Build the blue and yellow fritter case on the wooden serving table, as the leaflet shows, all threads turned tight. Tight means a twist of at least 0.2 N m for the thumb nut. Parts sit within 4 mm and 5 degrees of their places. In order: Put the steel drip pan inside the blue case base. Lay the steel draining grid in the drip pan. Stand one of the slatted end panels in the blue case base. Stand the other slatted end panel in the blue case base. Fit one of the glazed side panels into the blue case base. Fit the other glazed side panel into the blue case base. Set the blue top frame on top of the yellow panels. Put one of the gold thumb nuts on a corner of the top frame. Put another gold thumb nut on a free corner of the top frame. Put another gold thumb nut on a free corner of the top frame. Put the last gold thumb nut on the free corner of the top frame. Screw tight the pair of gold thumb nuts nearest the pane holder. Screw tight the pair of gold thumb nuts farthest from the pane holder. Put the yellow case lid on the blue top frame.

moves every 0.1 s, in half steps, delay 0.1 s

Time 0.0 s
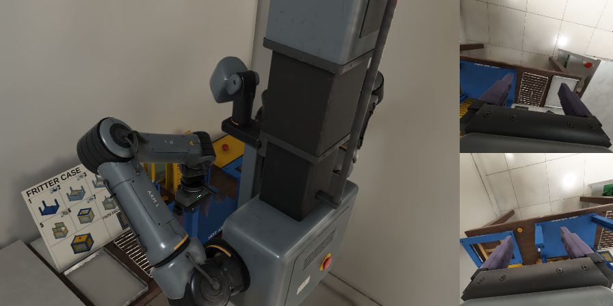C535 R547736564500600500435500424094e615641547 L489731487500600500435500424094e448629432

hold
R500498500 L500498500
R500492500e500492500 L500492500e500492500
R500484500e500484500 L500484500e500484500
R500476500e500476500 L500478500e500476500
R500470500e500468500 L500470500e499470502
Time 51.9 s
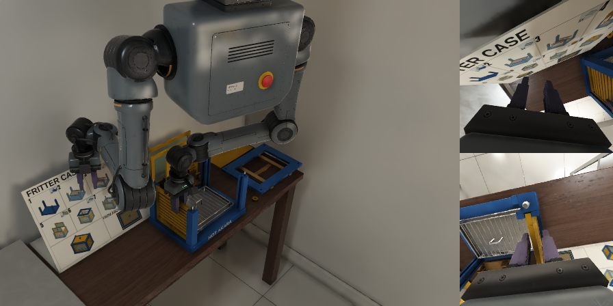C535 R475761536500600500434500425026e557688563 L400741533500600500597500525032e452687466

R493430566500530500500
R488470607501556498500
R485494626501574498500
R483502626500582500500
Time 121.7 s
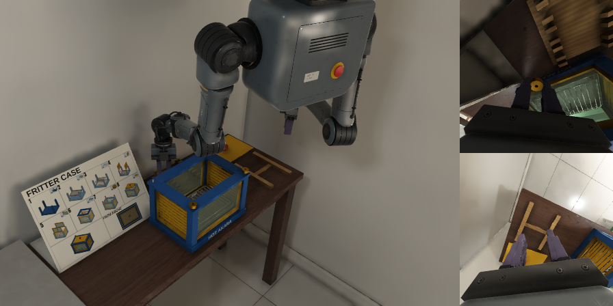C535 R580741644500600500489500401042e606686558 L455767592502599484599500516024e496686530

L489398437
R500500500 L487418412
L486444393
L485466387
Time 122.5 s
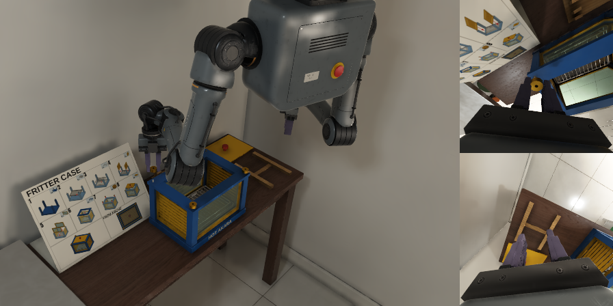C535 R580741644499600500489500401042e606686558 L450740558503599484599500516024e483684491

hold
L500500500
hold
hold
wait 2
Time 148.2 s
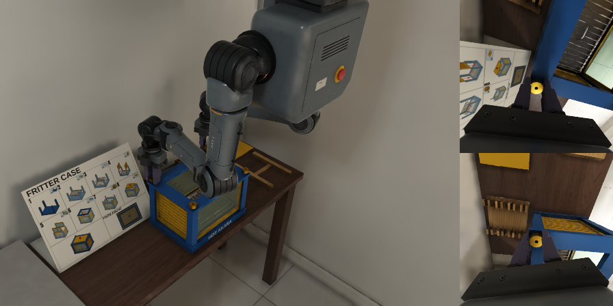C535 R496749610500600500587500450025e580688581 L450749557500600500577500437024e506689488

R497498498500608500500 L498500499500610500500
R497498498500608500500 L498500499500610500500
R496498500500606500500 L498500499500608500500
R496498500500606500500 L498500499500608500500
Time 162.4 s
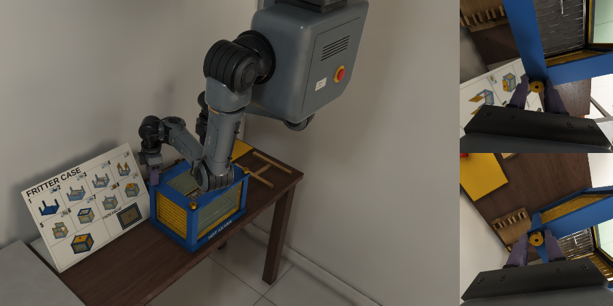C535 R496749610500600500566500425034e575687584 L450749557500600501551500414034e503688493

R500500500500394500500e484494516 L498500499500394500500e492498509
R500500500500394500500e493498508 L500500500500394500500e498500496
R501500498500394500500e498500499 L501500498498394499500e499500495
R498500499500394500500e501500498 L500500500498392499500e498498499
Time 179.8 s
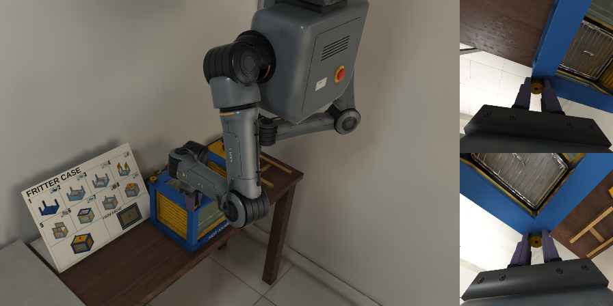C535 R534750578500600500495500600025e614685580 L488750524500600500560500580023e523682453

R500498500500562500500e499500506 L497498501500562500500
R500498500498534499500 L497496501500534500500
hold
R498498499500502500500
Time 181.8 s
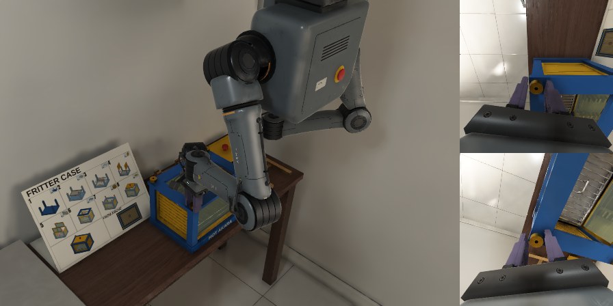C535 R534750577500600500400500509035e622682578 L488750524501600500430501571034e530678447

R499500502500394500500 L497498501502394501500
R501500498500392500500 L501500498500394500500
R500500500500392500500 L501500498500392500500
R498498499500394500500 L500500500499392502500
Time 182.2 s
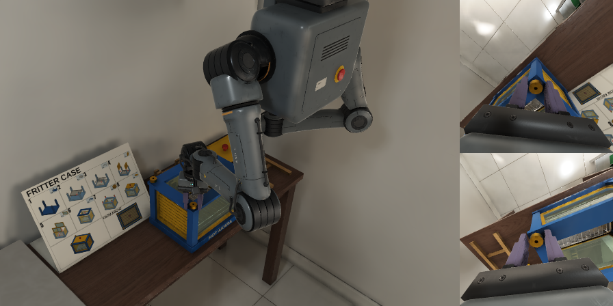C535 R534750578500600500426500433035e623682578 L488749524501600500400501496034e530677446

R498500499498394499500 L500500500500394500500
R500500500498394499500 L499500502500394500500
R500500500500394500500 L502500501500394500500
R500500500500394500500 L498500499500394500500e485510514
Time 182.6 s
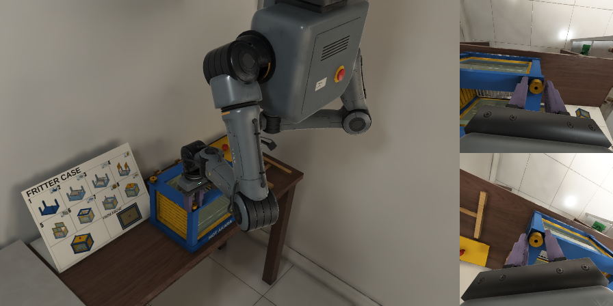C535 R534750577500600500499500400035e623682575 L488749525500600500435500424034e529678446

R500500500500394500500 L500500500500394500500
R500500500500394500500 L502500501498394499500
R500500500498394499500e474508490 L500500500498394499500
R499500502498392499500 L498500499499392502500
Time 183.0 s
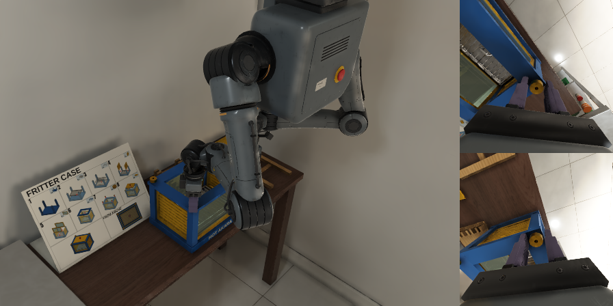C535 R534750577500600500573500432035e620683575 L488749524500600500512500401034e526680450

R500500500500392500500 L500500500499392502500
R501500498500394500500 L500502500500394500500e491510516
R500500500500394500500e480508491 L499500502500394500500e497504505
R499500497500394500500e493502496 L499500497500394500500e497500498
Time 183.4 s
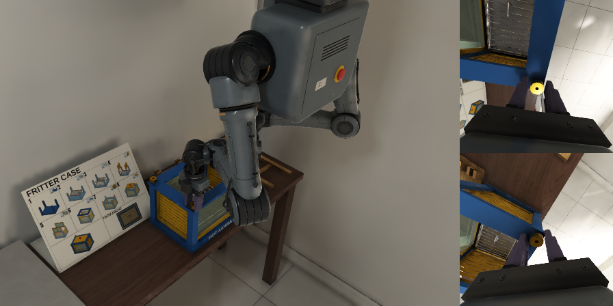C535 R534750578500600500600500508035e614685573 L488749525500600500582500442034e526682454

R500500500500394500500e498500499 L500500500500394500500e499498497
R502500501500392500500e501500498 L502500501500392500500e498500499
R500500500500392500500e500500500 L500500500500392500500e499500502
R501500498500392500500e500500500 L500500500500392500500e500500500
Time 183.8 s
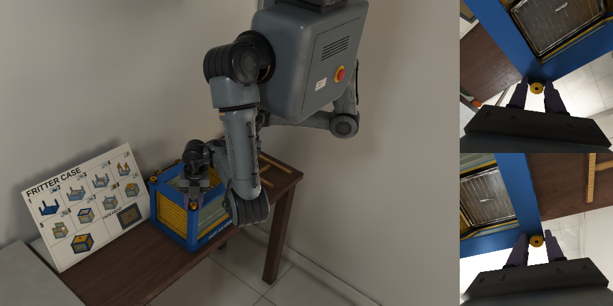C535 R534750578500600500561500579035e613685573 L488749525500600500598500521034e525682454

R500500500500394500500e500500500 L500500500500394500500e500500500
R500500500500398500484e500500500 L500500500500398500484
R500500500500422500500 L500500500500422500500e499504511
R500500500500452500500e498500499 L500500500500454500500
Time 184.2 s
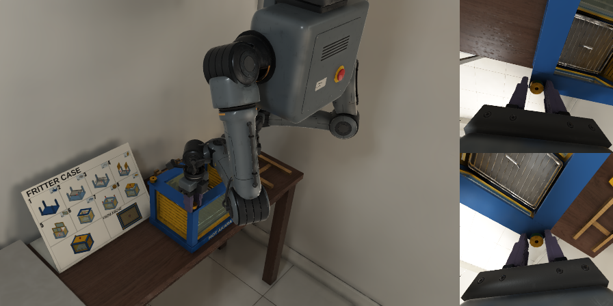C535 R534750577500600500488500599035e613685573 L488749525500600500555500584034e525682456

R498500499500478500500 L498500496500478500500
L500500500
hold
R502500501500500500491 L500500500500502500492
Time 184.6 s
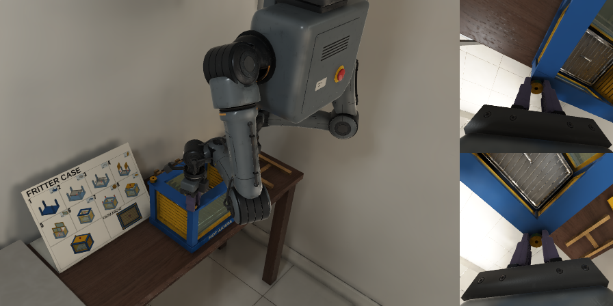C535 R534750577500600500473500596025e613685572 L488749524500600500541500591024e526682457

hold
hold
R502500501500528500500 L500500500500526500500
R502500501500558500500 L500500500500556500500
R502500501500582500500 L498500499500582500500
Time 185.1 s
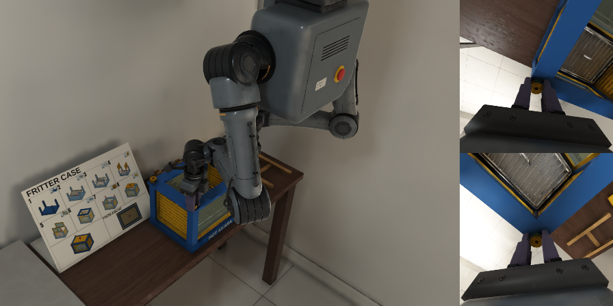C535 R534750577500600500481500598025e614685573 L488749524500600500549500587024e526682456

R502500501500600500500 L498500499500600500500
R500500500500608500500 L498500499500606500500
R501500498500610500500 L498500499500608500500
R501500498500610500500 L498500499500610500500
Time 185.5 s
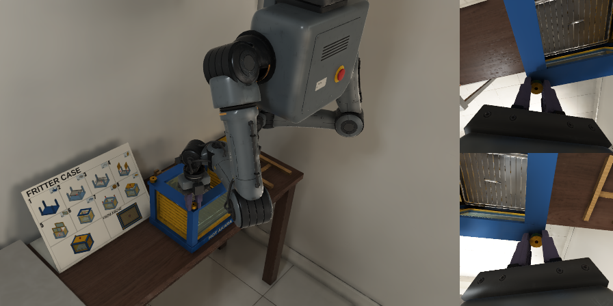C535 R534750578500600500550500587025e618684574 L488749525500600500594500534024e526680451

R501500498500608500500 L498500499500608500500
R501500498500608500500 L498500499500608500500
R499500497498610499500 L498500499500608500500
R499500497498610499500 L497500498500608500500
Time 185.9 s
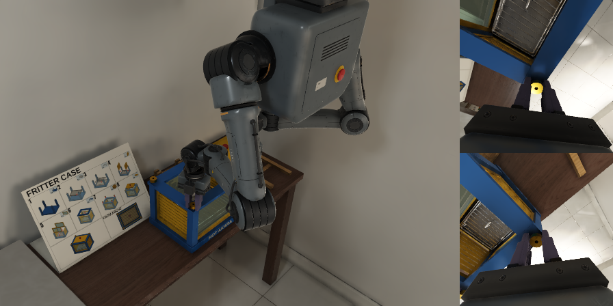C535 R534750578500600500598500522025e622682575 L488749525500600500589500454024e528678447

R499500497500608500500 L497500498500608500500
R499500497500608500500 L496500500500608500500
R497500498500608500500 L496500500500610500500
R497500498500608500500 L496500500502608501504
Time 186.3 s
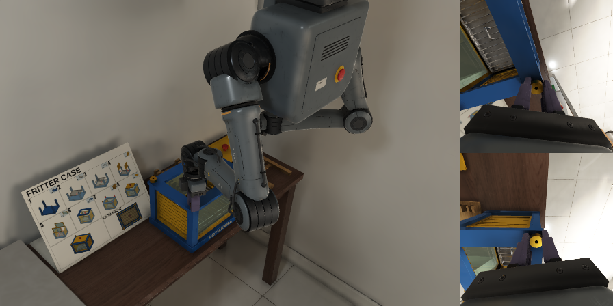C535 R534750578500600500582500442025e624682576 L489750524501600500526500403024e529677446

R497500498500608500500 L497500501502608501500
R497500498500608500500 L497500501500608500500
R497500498500608500500 L497498501500608500500
R496500500500608500500 L497498501502608501500
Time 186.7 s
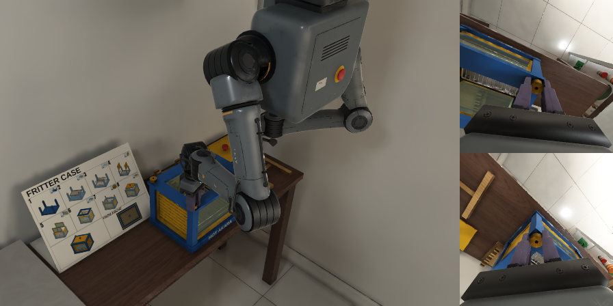C535 R534750578500600500512500401025e623682578 L488750524500600500446500416023e529677446

R496500500500608500500 L497498501500608500500
R496500500500608500500 L497498501500608500500e494510519
R497500501500606500500 L497498501500606500500
R497500501500606500500e475510507 L497498501500606500500
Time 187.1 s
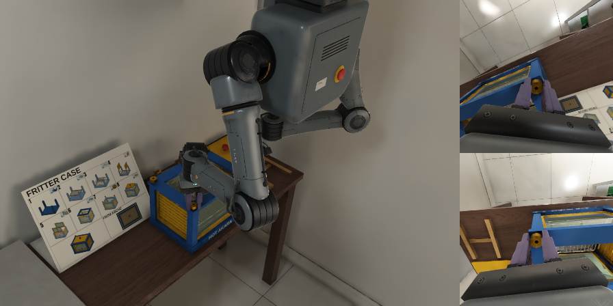C535 R534750577500600500435500424025e621683579 L488750524500600500401500484023e528679448

R496500502500608500500 L497498501500608500500
R496500502500608500500 L497498501500608500500
R499500502500608500500 L497498501500608500500
R499498502500608500500e481504505 L497498501500606500500e489506512
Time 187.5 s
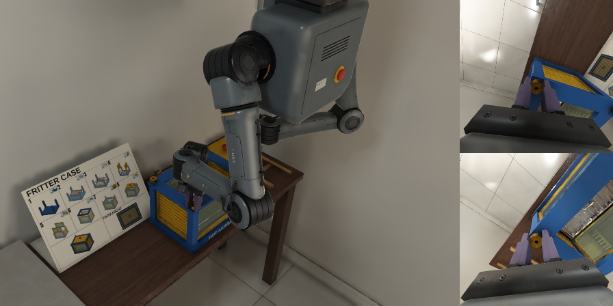C535 R534750577500600500400500496025e616685580 L488750524500600500421500562023e525681452

R499498502500608500500e490502506 L497498501500606500500e494502506
R499498502501608498500e499500506 L497498501500608500500e498500503
R499498502501606498500e500500507 L497498501500608500500e502500501
R500498500500606500500e499500509 L497498501500606500500e504500500
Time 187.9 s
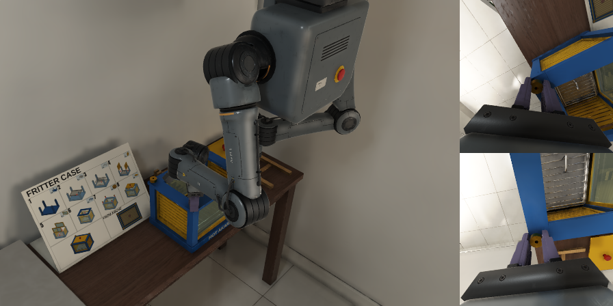C535 R534750577500600500430500571025e614685580 L489750524500600500492500600023e523682453

R502498501500608500500e500502512 L497498501500606500500e505502503
R500498500500608500500e499500511 L497498501500606500500e502502504
R500498500500602500510e495500509 L497498501500602500511e502500504
R501498498500576500500 L497498501500578500500
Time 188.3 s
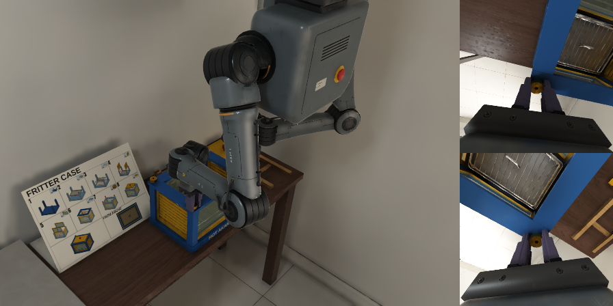C535 R534750578500600500505500600025e614685580 L488750524500600500568500573023e523682453

R501498498498546499500e497500510 L497498501500548500500e507500504
R501498498498522499500 L497498501500522500500
hold
hold
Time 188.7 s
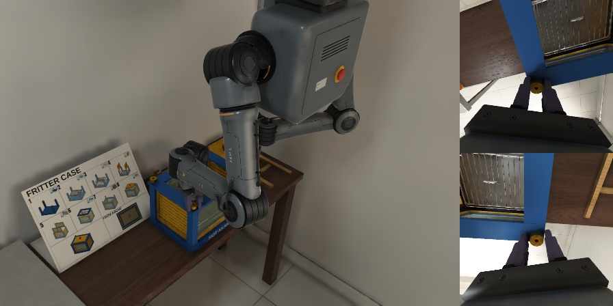C535 R534750577500600499545501589035e613685580 L488750524500600500592501539033e523682453

hold
hold
hold
R500500500500472500500 L500500500500474500500
R500500500500442500500 L500500500500442500500
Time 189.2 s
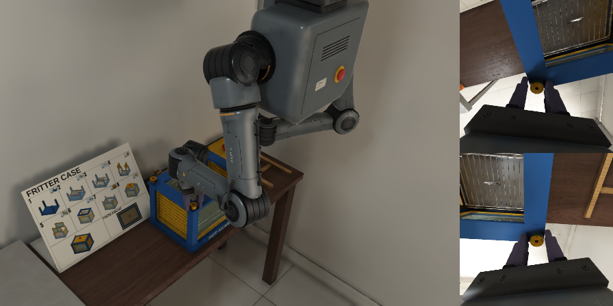C535 R534750577500600499545501589035e613686580 L488749524500600500592500540034e524682454

R502500501500420500500 L500500500500418500500
R499500502502402501500 L500500500500402500500
R500500500502394501500 L502500501502394501500
R501500498500394500500 L500498500502394501500
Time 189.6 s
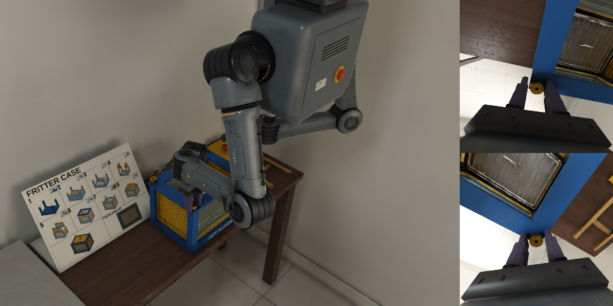C535 R534750578500600500487500599035e616684581 L488750524500600499554500584034e527680452

R500500500498394499500 L499498497500394500500
R500498500497394501500 L500500500500394500500
R500498500499394502500 L500500500499394502500
R500500500500392500500 L498500499499394502500
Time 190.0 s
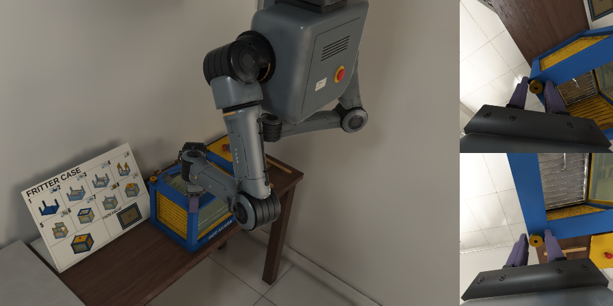C535 R534750578500600500418500558035e620683579 L488749525501600500474500597034e530678448

R499500502500392500500 L499500502500392500500
R500500500499394502500 L500500500500392500500
R501500498499394502500 L501500498500394500500
R498500499500394500500 L500500500500394500500
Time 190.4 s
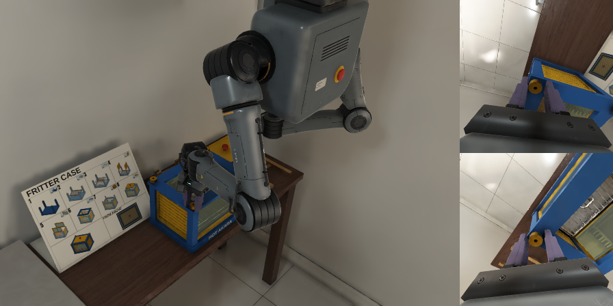C535 R534750578500600500402500478035e623682578 L488749525500600500411500546034e530677446

R497500501500394500500 L499500502500394500500
R500500500500394500500 L498500499499394502500
R501500498500394500500 L501500498499394502500
R500500500500394500500 L500500500500394500500
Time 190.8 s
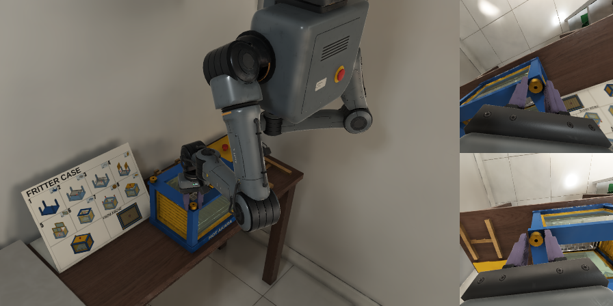C535 R534750578500600500450500414035e623682577 L488749524500600500406500466034e529677445

R500500500500392500500 L499500502500394500500
R500500500498392499500 L501500503500394500500
R500500500498394499500 L500500500500392500500
R500500500500394500500 L500500500500392500500e490512522
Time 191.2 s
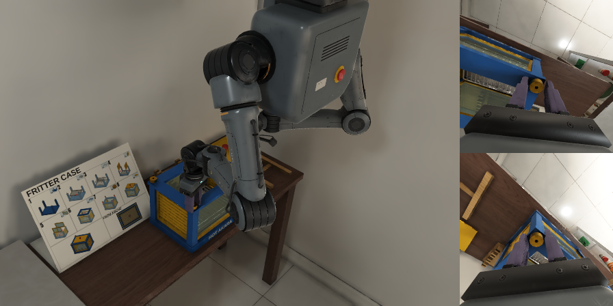C535 R534750578500600500530500405035e622682574 L488749525500600500461500408034e527678447

R500500500500394500500 L500500500500394500500
R499500502500394500500e473508494 L500500500500394500500
R498500499500394500500 L499500497498394499500
R499500502500394500500 L499500502498394499500e485508514
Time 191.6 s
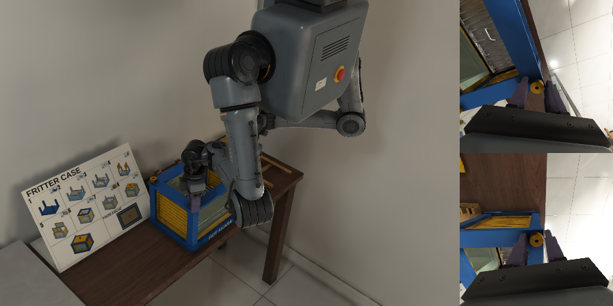C535 R534750577500600500590500457035e618684573 L488749524500600501542501409034e527681452

R500500500500394500500 L499500502500394500500e491504504
R501500498500392500500e490504494 L499500497500394500500e497500498
R501500498500392500500e500500496 L501500498500392500500e498498496
R501500498500394500500e501498498 L501500498500392500500e498498499
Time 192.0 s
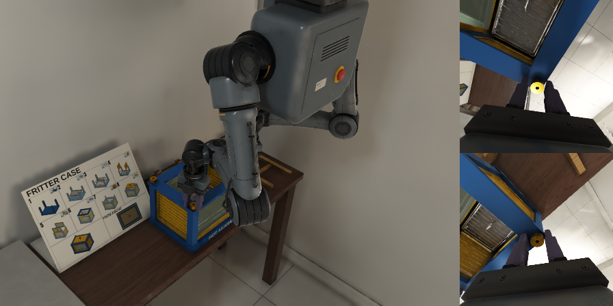C535 R534750578500600500592500538035e613685573 L488749525500600500595500470034e525682454

R500500500500394500500e500498500 L500500500500394500500e499500502
R500500500500392500500e500498500 L499500502500394500500e499500502
R500500500500392500500e502498501 L500500500500392500500e498500503
R500500500500398500484e500500500 L500500500500398500484e499502506
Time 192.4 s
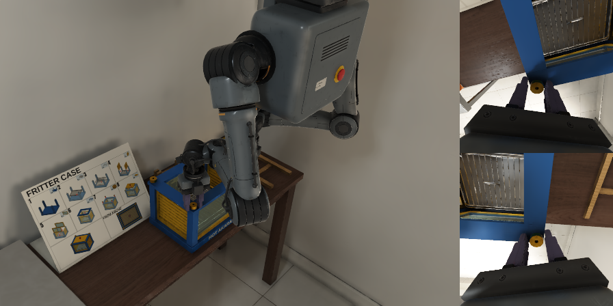C535 R534750578500600500534500594035e613685572 L488749525500600500587500549034e525682454

R500500500500424500500 L502500501500424500500
R500500500500452500500e500500500 L500500500500452500500
R500500500500478500500 L498500499500478500500
R503500499500494500500 L500502500e494498494
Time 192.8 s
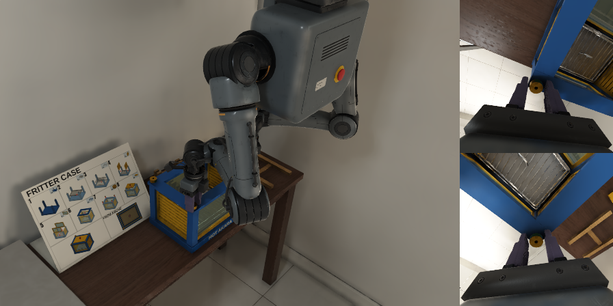C535 R534750578500600500476500597028e613685572 L488749525500600500544500590034e526683456

Le493498492
L500502500500500500500
R502500501500500500492 L500502500500500500493
L500502500500500500504
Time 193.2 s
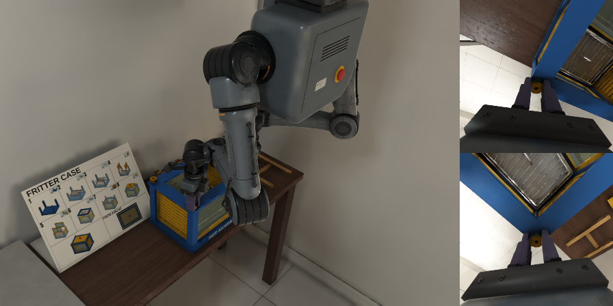C535 R534750577500600500473500596024e613685572 L488749525500600500541500591023e525682456

hold
hold
R502500501500528500500 L500502500500528500500
R502500501501558498500 L500502500500560500500
